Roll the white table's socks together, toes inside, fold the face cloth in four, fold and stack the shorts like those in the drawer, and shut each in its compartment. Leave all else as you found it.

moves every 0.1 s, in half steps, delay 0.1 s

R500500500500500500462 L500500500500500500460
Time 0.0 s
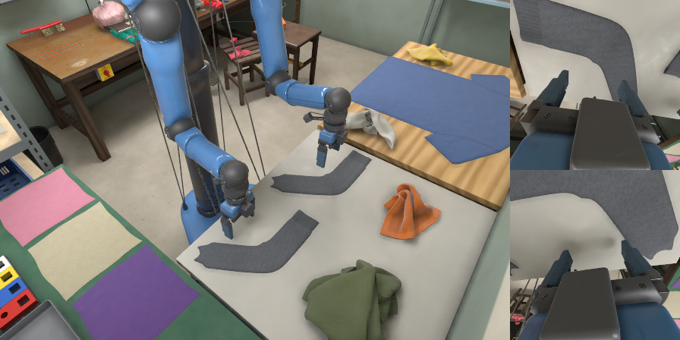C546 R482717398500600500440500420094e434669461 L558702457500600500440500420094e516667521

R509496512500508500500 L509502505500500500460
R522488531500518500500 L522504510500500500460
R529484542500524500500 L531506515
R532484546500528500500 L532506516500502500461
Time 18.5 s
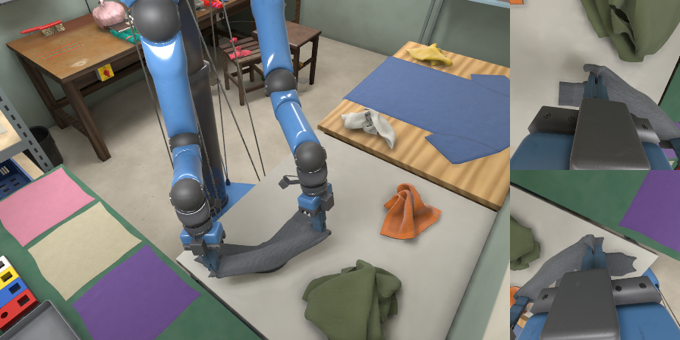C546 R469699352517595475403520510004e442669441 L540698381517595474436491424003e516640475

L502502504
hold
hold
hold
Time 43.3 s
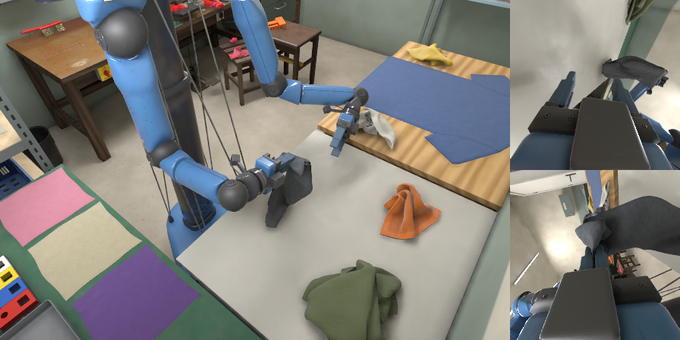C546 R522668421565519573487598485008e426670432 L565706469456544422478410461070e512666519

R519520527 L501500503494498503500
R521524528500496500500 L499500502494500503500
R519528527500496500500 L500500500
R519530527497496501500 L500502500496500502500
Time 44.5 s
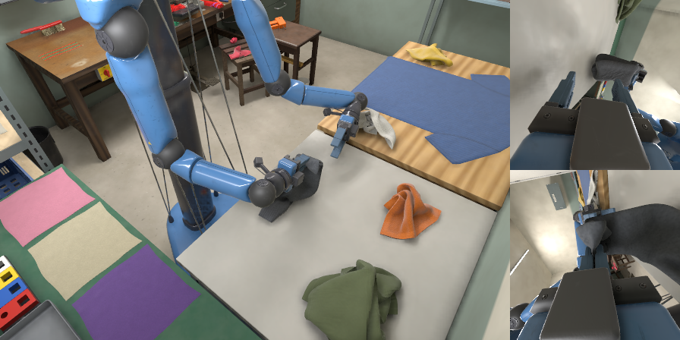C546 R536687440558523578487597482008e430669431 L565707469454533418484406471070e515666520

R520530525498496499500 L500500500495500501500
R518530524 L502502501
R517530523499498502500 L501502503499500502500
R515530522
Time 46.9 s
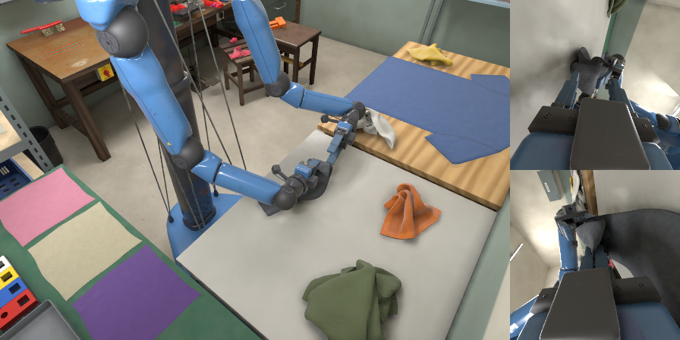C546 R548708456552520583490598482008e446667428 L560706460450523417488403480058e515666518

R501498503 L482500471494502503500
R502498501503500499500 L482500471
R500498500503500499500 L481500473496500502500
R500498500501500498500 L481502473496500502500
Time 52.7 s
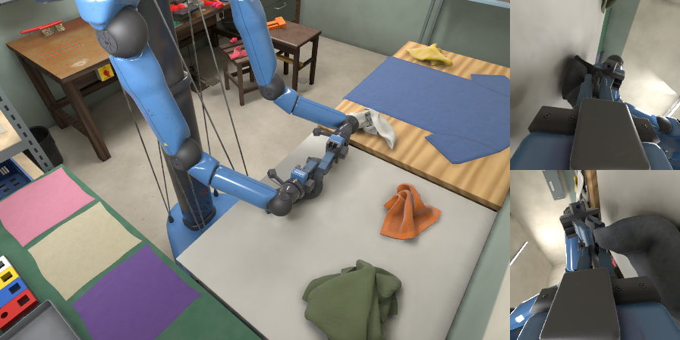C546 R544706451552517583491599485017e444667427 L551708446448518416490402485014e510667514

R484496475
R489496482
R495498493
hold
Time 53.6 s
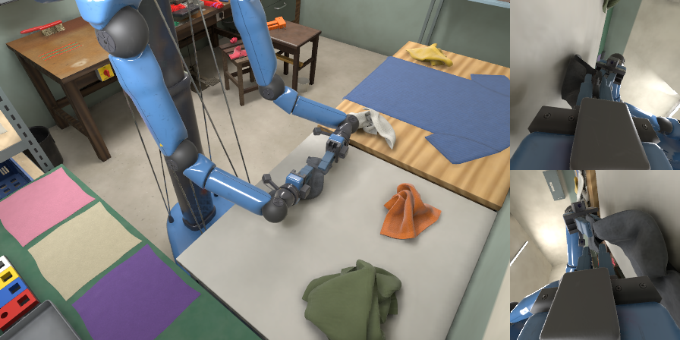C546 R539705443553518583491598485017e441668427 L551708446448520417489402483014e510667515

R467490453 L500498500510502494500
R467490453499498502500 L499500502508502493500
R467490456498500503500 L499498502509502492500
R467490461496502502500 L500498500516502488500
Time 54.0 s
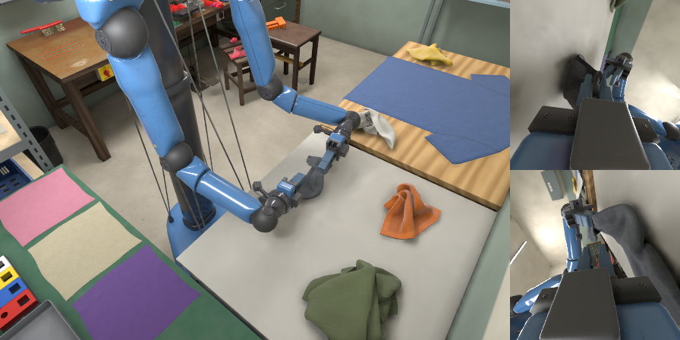C546 R532703433552520583489598483017e437668426 L551708446448529420484404476014e508667515

R466488462494504503500 L500498500522504485500
R465488464494504503500 L500498500525504484500
R465488464495506504500 L501498503526504483500
R465488464495506504500 L501498503524504482500
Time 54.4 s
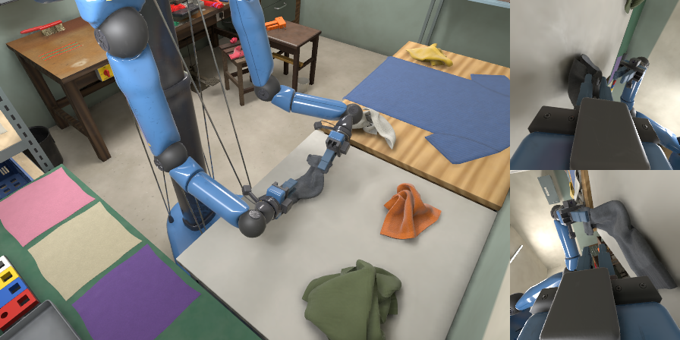C546 R524700424554525580486597479017e433669427 L551707447450548427473412461014e506668515

R465490464495504504500 L502496501524506482500
R467488465494504503500 L501496503526506483500
R467490465494506503500 L501496503526504483500
R469492469495506504500 L501500503523504483500
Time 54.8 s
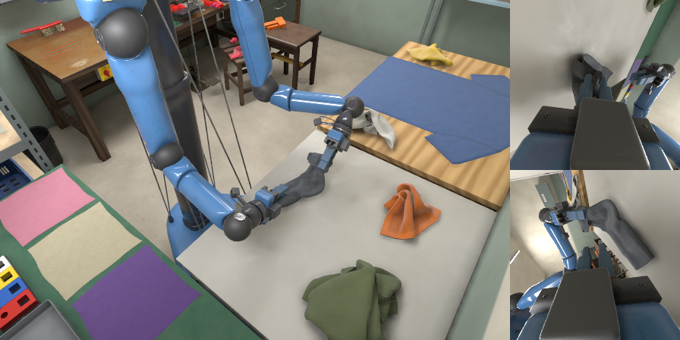C546 R516698416556530577482595475017e429669428 L551707447456567441460426446014e504668514

R474496474496504502500 L501502503521504484500
R476498477495504504500 L501502503521504484500
R477498480495504504500 L501502503522504482500
R476498477495504504500 L501502503520504481500
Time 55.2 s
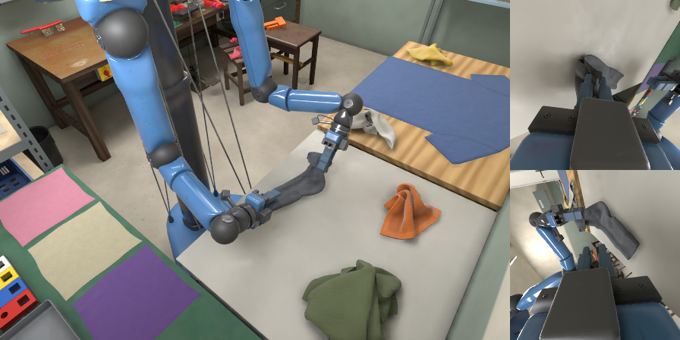C546 R510697410559535573478594473017e427669430 L552707448464581454450441437014e503668513

R476498477495504504500 L501500503519504483500
R476498477495504504500 L501500503521504484500
R476498477496504502500 L501500503522504482500
R474498476496504502500 L501500503522502482500
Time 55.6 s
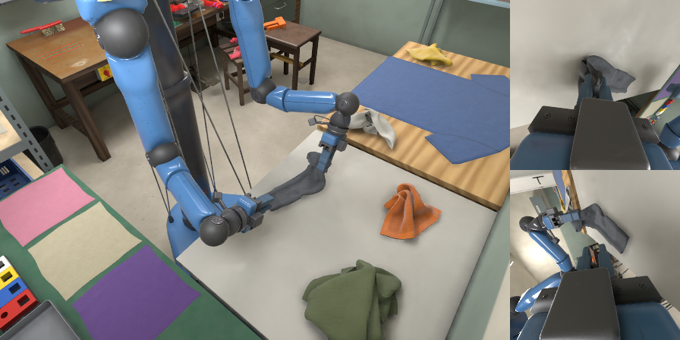C546 R505696405560539570475592470017e426670430 L552707448474591468441459431013e502668511

R474498476495504504500 L501502503521502484500
R476496477495504504500 L502500504521504484500
R478498478495504504500 L502498504519504483500
R486500488 L502500501511502488500
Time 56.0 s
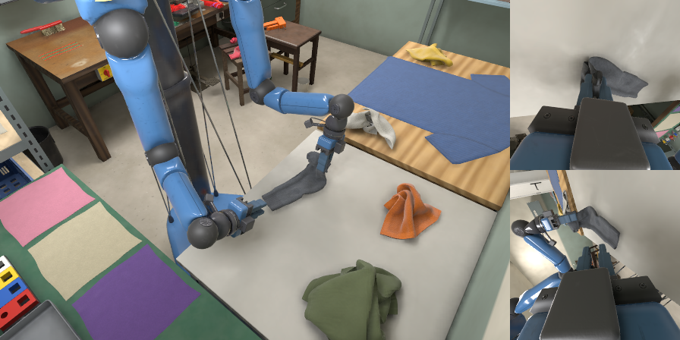C546 R499696400561543567471590468017e425670431 L552708449485598483435478427013e501668509

L500500500
hold
hold
hold
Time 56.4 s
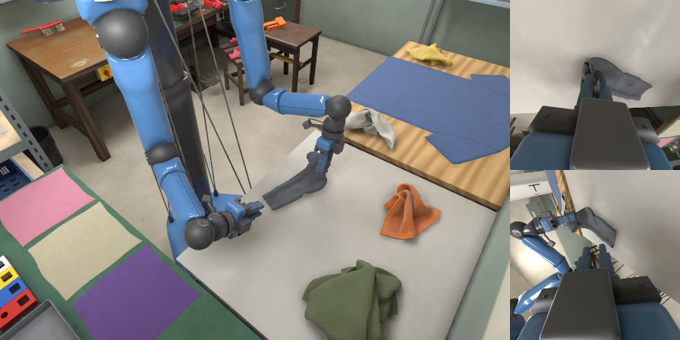C546 R498696399561544566470590468017e425670431 L552708449489598487434482427013e501668509

hold
hold
R494500494499502502500 L501504503508502493500
R487500490496504502500 L501508505518504485500
R484502488496506502500 L501508505520504481500
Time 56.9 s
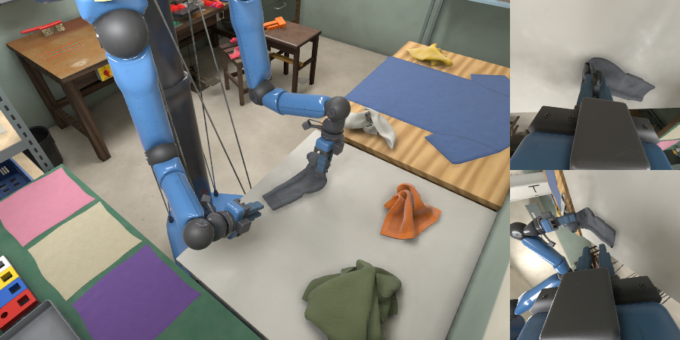C546 R498696398561545565469589468017e425670431 L552708449492599491433488427013e501668509

R485502487498506503500 L501506505520504481500
R485502487498504503500 L503506506520504481500
R486502488496504502500 L504506505518504480500
R486500488495504504500 L502506504518504480500
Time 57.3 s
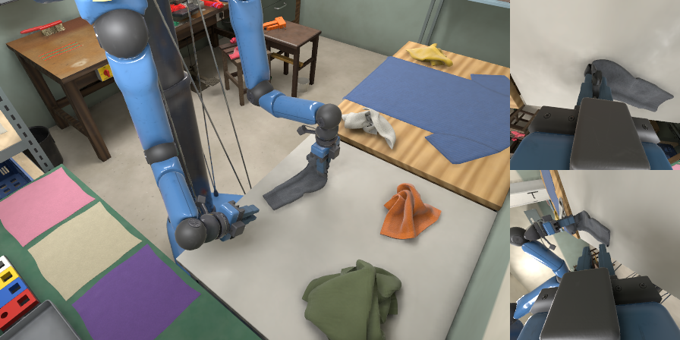C546 R494697395563547562466588467017e424670431 L553710450506600506430509429013e499668507

R485500489497504505500 L501506505520502481500
R485502489498504503500 L503506506520502481500
R486502488496504502500 L503506506518504480500
R486502488496504502500 L502504504518504480500
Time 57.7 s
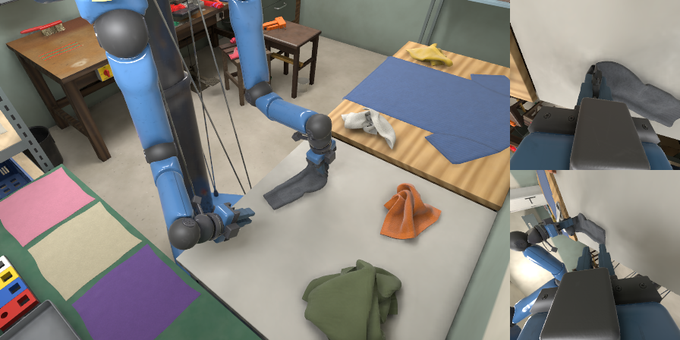C546 R491697392563551558462586466017e424670432 L554711452521596520431529433013e498668506

R486502488498504503500 L502504504520504481500
R490502490498504503500 L504506505518504480500
R494502494497504501500 L503508506518504480500
R495502497499504502500 L502510508519504479500
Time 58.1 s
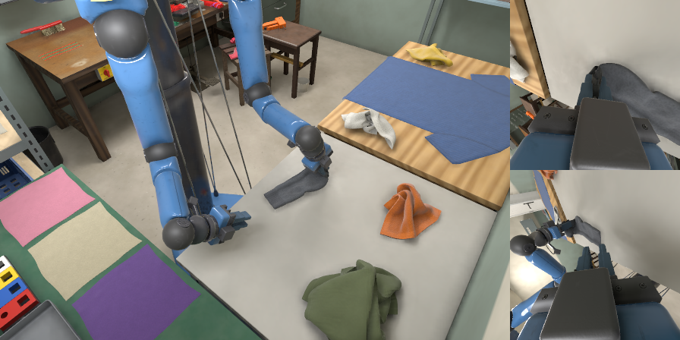C546 R488698390564553555460585465017e424670433 L554713453537587533436550442013e496668504

R495502497499504502500 L502508508519504479500
R493502496499504502500 L503508506519502479500
R493502496499504502500 L503508506519502479500
R496502495498502503500 L503508506519504479500
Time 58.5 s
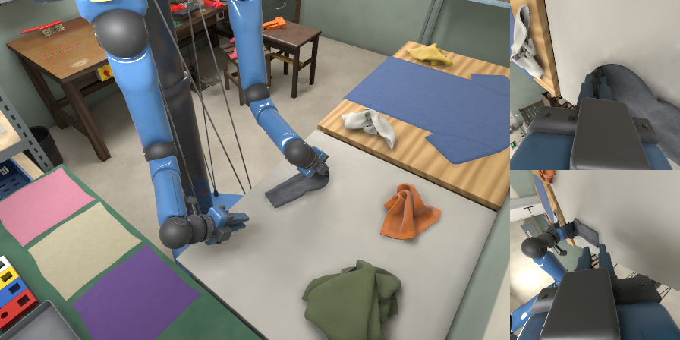C546 R487698389565554553457584466017e423670433 L555715454550575543443566450013e496668503

R496502495497502501500 L503508506516504479500
L504506505515502481500
R497500498 L502506504515502481500
L501506503515504481500
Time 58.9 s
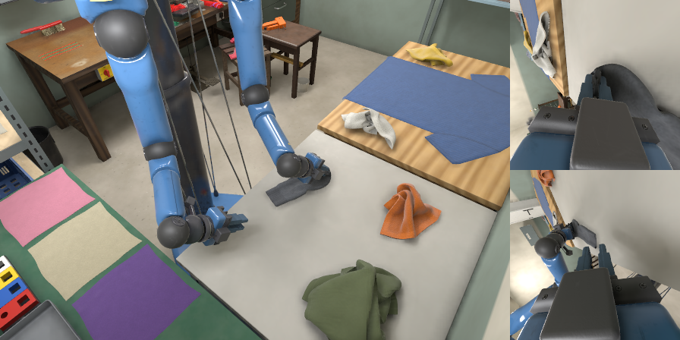C546 R486698388565556551457583465017e423670434 L556717455561561551454580461013e495667501

R498500496 L502506504513502485500
L502502501508500491500
hold
hold
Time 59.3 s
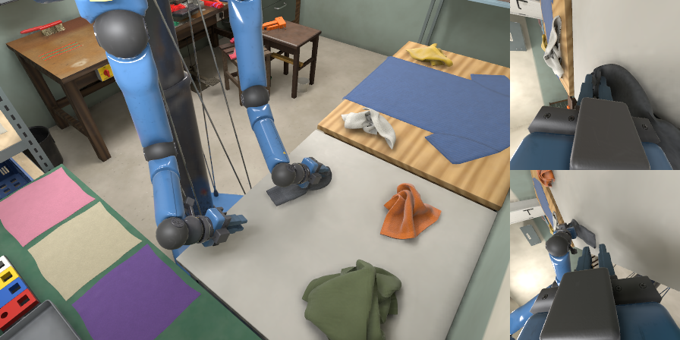C546 R486698388565555551457583465017e423670434 L556718456567550554461586468012e495667498

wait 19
L499500502500500500513
hold
L502500501
hold
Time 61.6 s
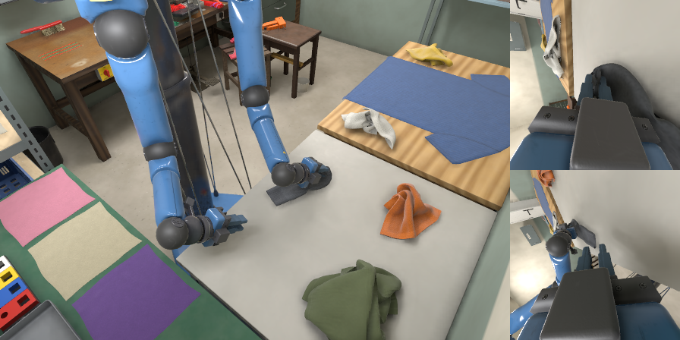C546 R486698388565555551457583465017e423670434 L556718456567551554461586468012e495667498

L500500500
hold
L498500499
L492500493
L485498489
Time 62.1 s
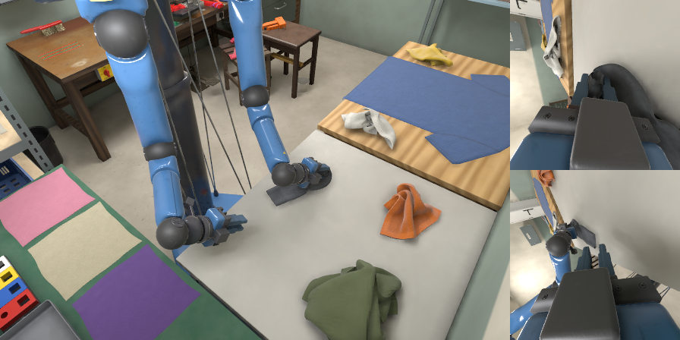C546 R486698388565555551457583465017e423670434 L556718456567550554461586468026e495667498

L481496485
L479494484
L481494485
L481496485
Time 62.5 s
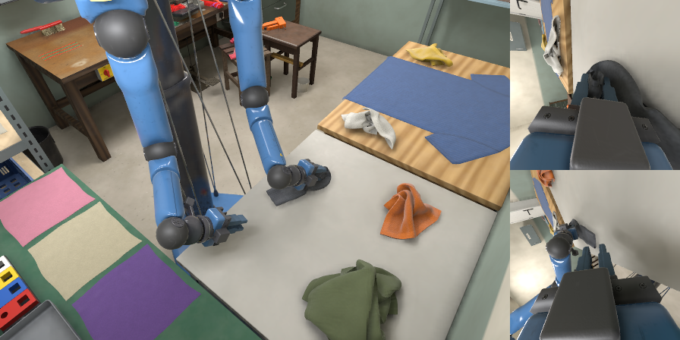C546 R486698388565555551457583465017e423670434 L552717453567550554461586468026e494666496

L479496484
L480496486
L485492489493500508500
L492486493486500517500
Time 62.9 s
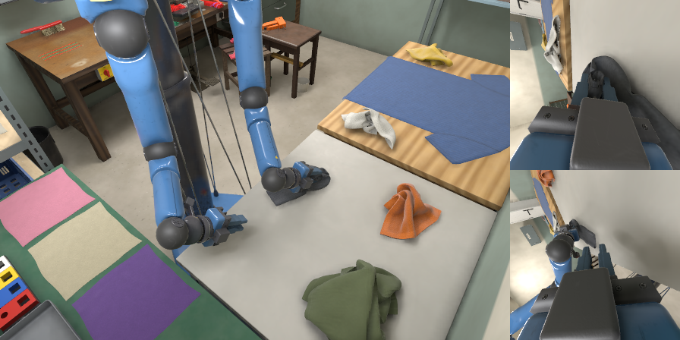C546 R486698388565555551457583465017e423670434 L548716449567550554461586468026e494665493

L496482495484500521500
L495484497484500521500
L493484496483500522500
L493484496483500522500
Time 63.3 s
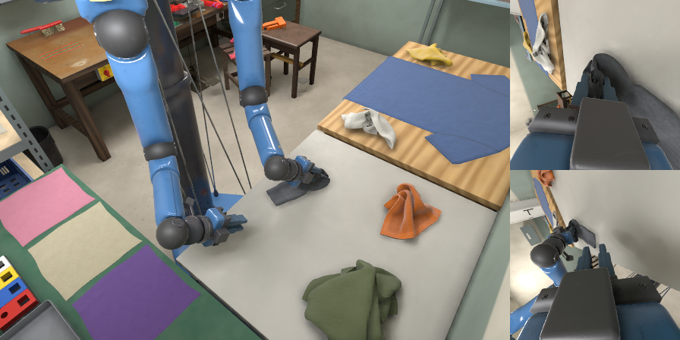C546 R486698388565555551457583465017e423670434 L546713448559566547449575458026e494667498

L494482494484500521500
L496482495484500521500
L497488498489500515500
L498496499
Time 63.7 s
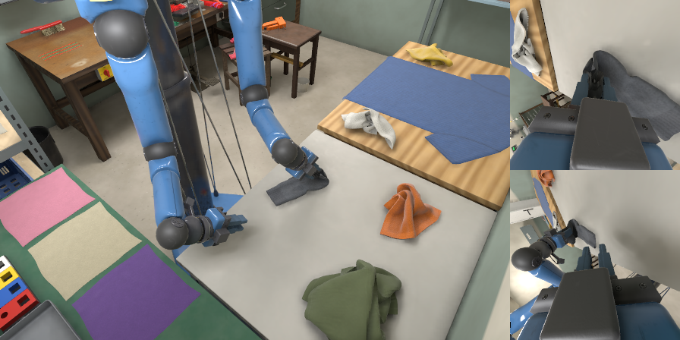C546 R486698388566555551457583465017e423670434 L545709447547580537438560450026e494667501

hold
hold
hold
hold
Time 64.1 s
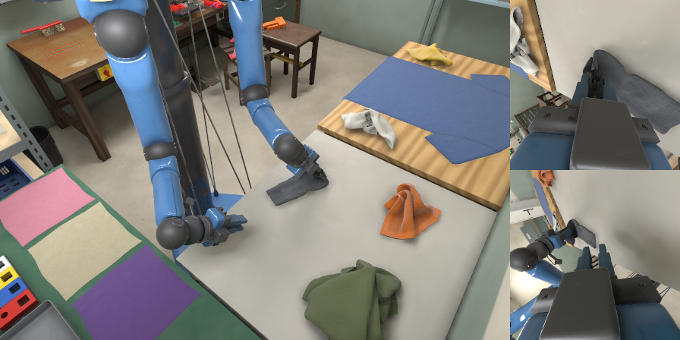C546 R486698388565555551457583465017e423670434 L545709447545582536436557449026e494667501

L509510508508502491500
L521520516515504481500
L521524519518506476500
L521522516517506478500
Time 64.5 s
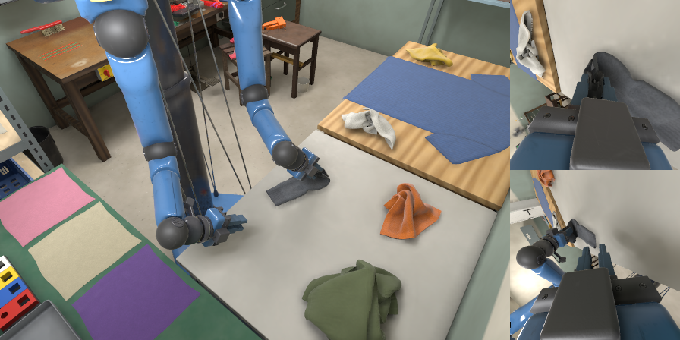C546 R486698388565556551457583465017e423670434 L548712449553574541441567455026e494667501

L521518516514504480500
L517512514511504485500
L515512513510506487500
L514512512507504488500
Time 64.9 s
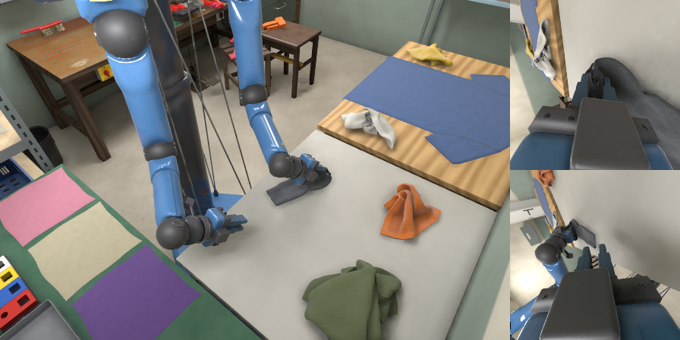C546 R486698388565555551457583465017e423670434 L552716452564562546450579464026e493668501

L508506507504502493500
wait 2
L500500500
hold
L503496502500500500540
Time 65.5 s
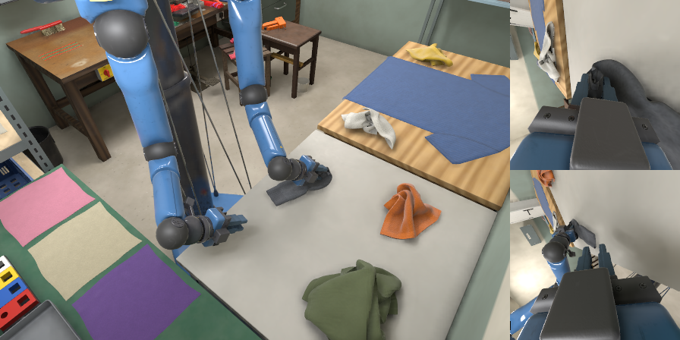C546 R486698388565555551457583465017e423670434 L553717453567557547453582467026e493668502

L507488504500500500540
L509482508500500500540
L511480509500500500540
L509484508500500500536
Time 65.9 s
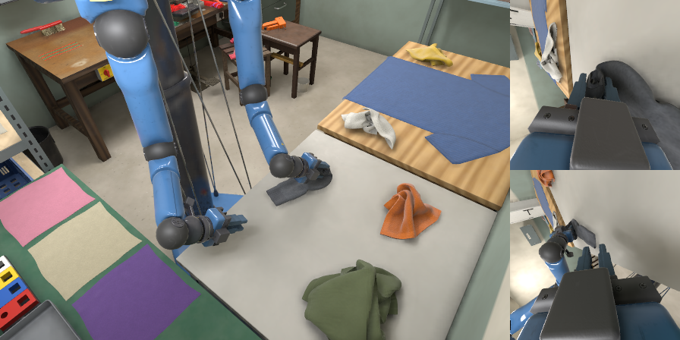C546 R486698388565555551457583465017e423670434 L555714455567557547453582467039e493668503

L504492505
hold
hold
hold
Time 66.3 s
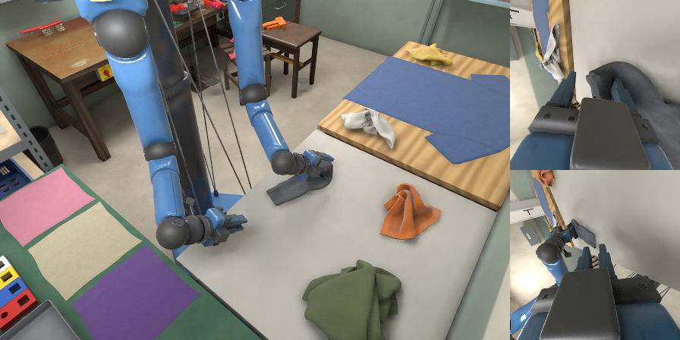C546 R486698388565555551457583465017e423670434 L556713455567557547453582467068e493668504

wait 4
L491498495
L484496488
L482494487
L482494487
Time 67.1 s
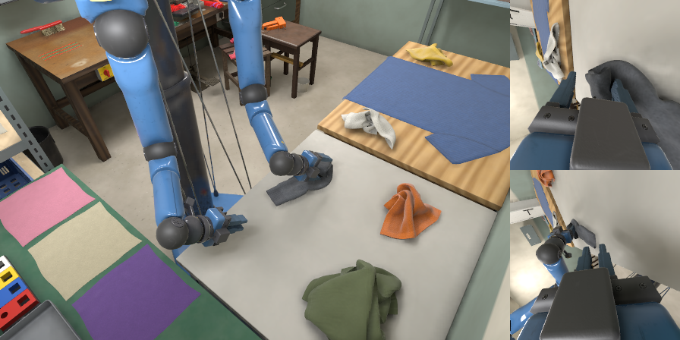C546 R486698388565556551457583465017e423670434 L554712454567557547453582467068e493668503

L480494486
L482496487
L482496487
L484494488
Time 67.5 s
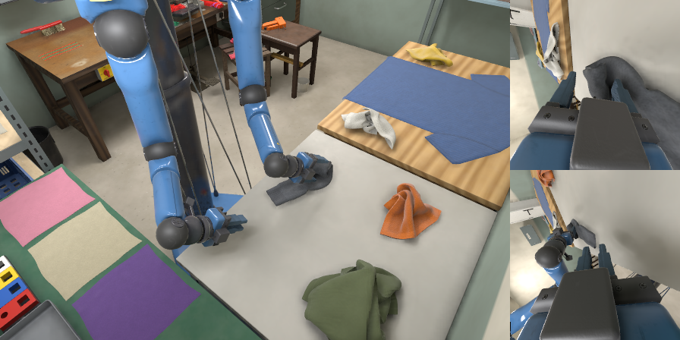C546 R486698388565555551457583465017e423670434 L550711451567557547453582467068e493668501

L491496492
L497500498
hold
hold
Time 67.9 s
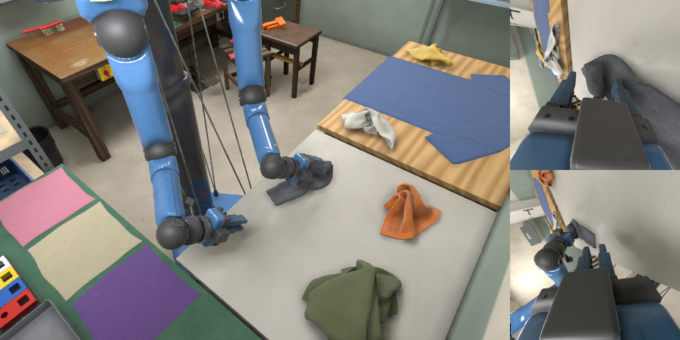C546 R486698388565555551457583465017e423670434 L548711449567557547453582467068e492667500

L501496503492498509512
L501494505486496520500
L501494507484496523500
L501494507483496522500
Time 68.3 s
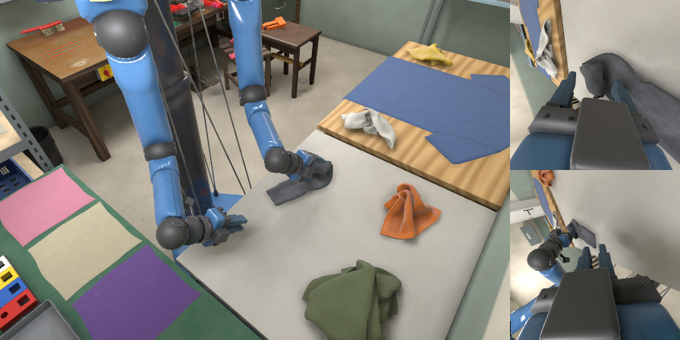C546 R486698388566555551457583465017e423670434 L548710450560567544446574461068e493668502

L501492507484494521500
L501492507484494521500
L500492504483496522500
L501492505483496522500
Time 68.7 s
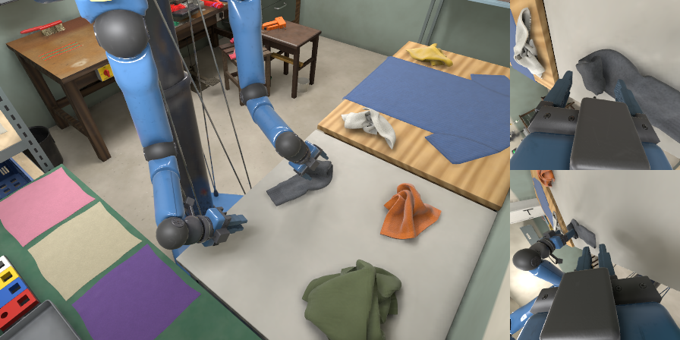C546 R486698388566555551457583465017e423670434 L548708452546581536436558450080e493668505

L504496509483496522500
L505500512481496521500
L506500513481496521500
L507500511480496523500
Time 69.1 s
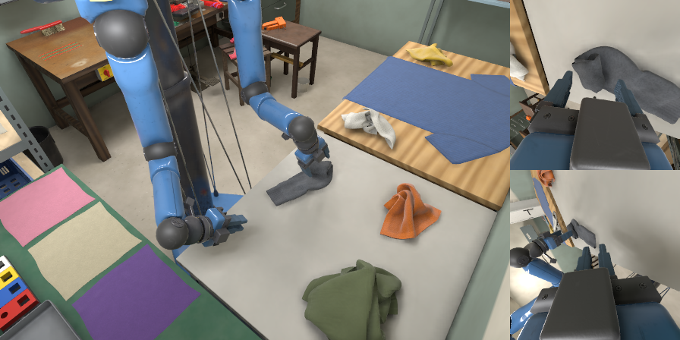C546 R486698388565555551457583465017e423670434 L549708454530592524429539441080e494669508

L507500511480494523500
L507498511481494521500
L506498510481496521500
L505498512481496521500
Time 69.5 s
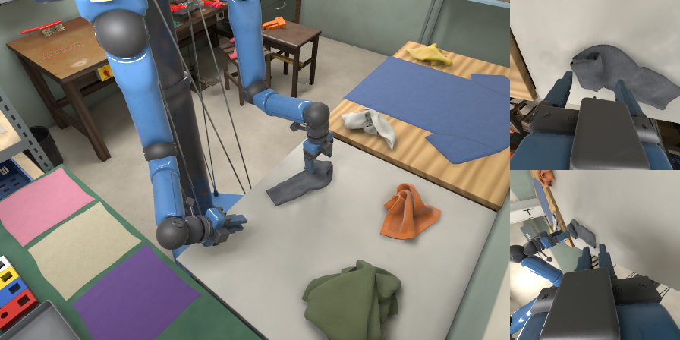C546 R486698388566555551457583465017e423670434 L550707456513599510427516434080e495669511

L506498513481496521500
L507496511480496523500
L507496511480496523500
L506496510482496520500
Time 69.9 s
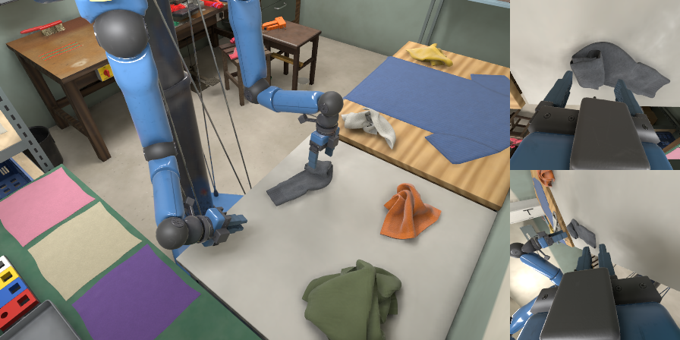C546 R486698388566555551457583465017e423670434 L552707459495600495428493431080e497669513

L503496506489498512500
hold
L500500500
hold
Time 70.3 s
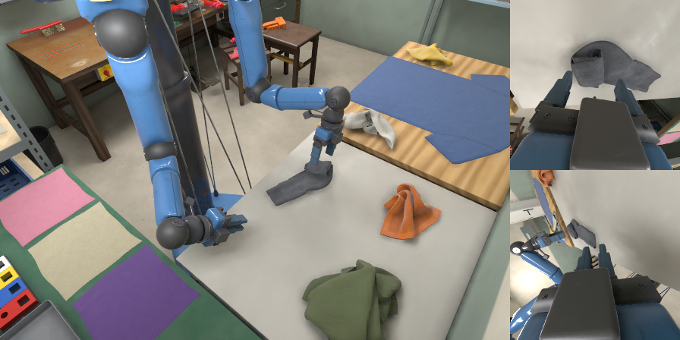C546 R486698388565556551457583465017e423670434 L553706460488598488430483431080e498669513

L500502500499498502492
L503506506492492507500
L507508511483486513500
L508510514479484516500
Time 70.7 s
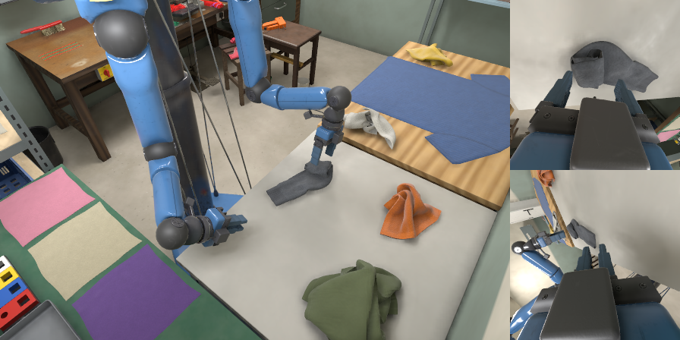C546 R486698387565555551457583465017e423670434 L553707461485597483434477429075e498669514

L508510514478484515500
L506510513478484515500
L506508513479484516500
L509508512478486518500
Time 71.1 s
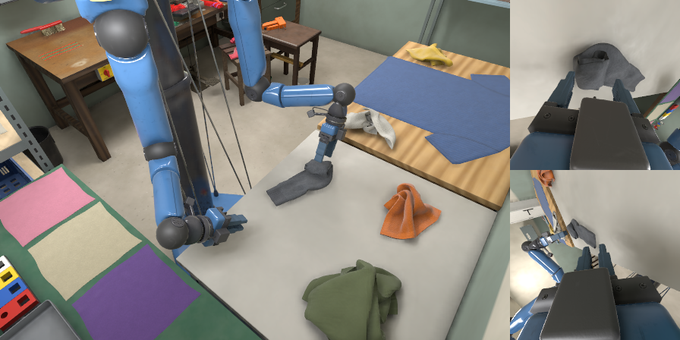C546 R486698388565555551457583465017e423670434 L555710464476590464447457427072e497669516

L509510512479486516500
L504516505481488512500
L499522497484494512500
L499524495486496508500
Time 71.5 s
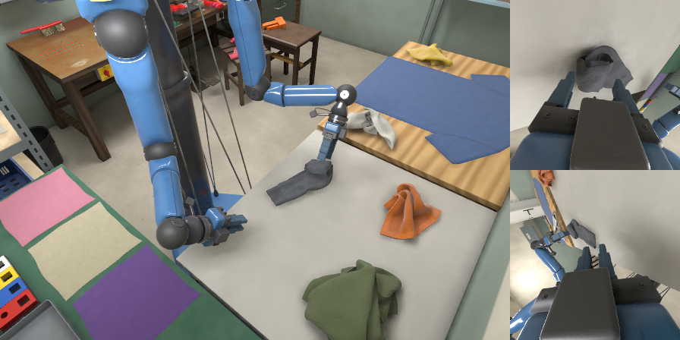C546 R486698388565556551457583465017e423670434 L556713465470580449460441430072e497669518

L499522495487496506500
L494514490491498504500
L491504483
L488500481
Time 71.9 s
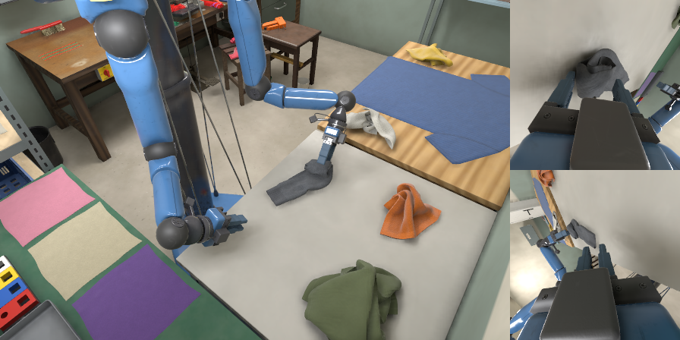C546 R486698388565556551457583465017e423670434 L555717463468575442464433435072e497669518

L488500481
L493500489
hold
hold
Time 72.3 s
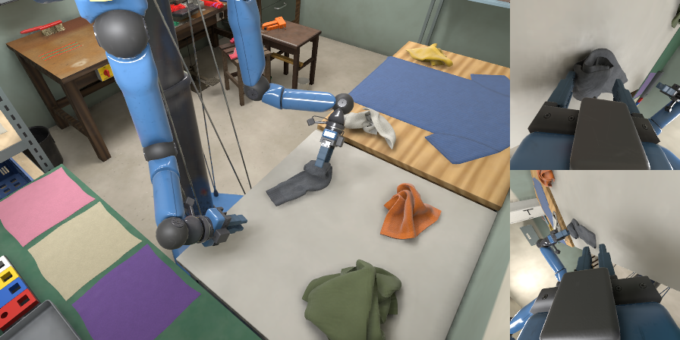C546 R486698388565555551457583465017e423670434 L553717460468575442464434435072e496669518

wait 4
L500498500500500500460
L500498500500500500460
L500500500500500500460
hold
hold
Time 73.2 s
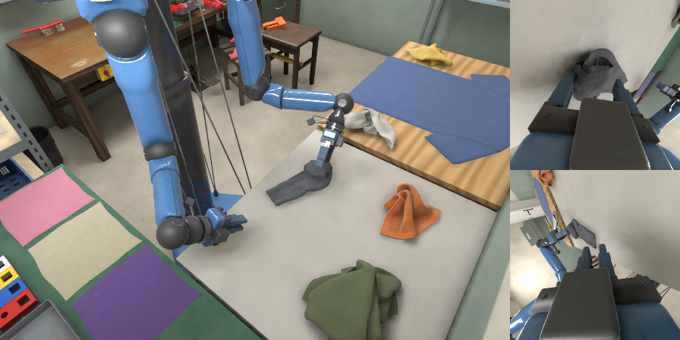C546 R486698388565555551457583465017e423670434 L553717460468575442464434435066e496669518

L500500500500500500460
L500500500500500500460
L500498500500500500490
L500498500500500500490
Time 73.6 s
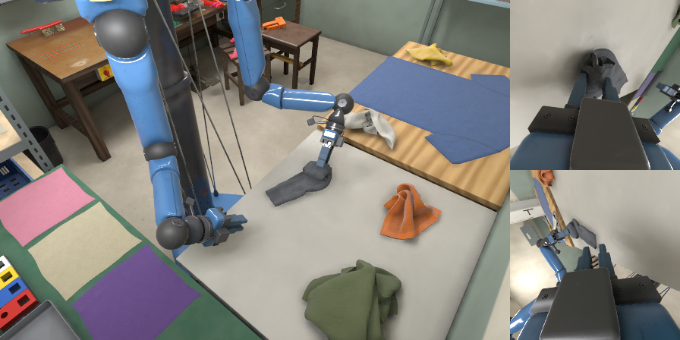C546 R486698388565555551457583465017e423670434 L553717460468575442464434435032e496669518

L500500500500500500490
L500500500500500500490
L500500500500500500490
L500500500500500500490
hold
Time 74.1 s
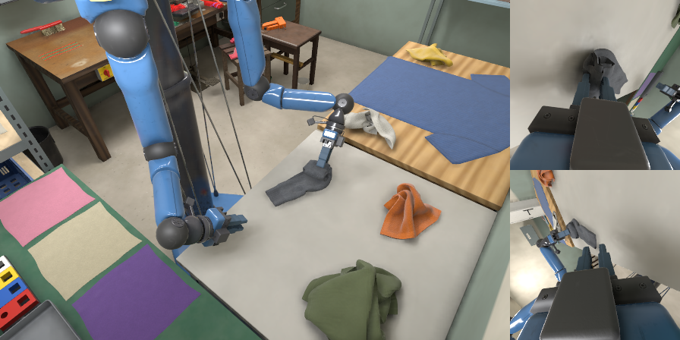C546 R486698388565555551457583465017e423670434 L553717460468575442464434435022e496669518

hold
L500498500500500500494
L500498500500500500494
hold
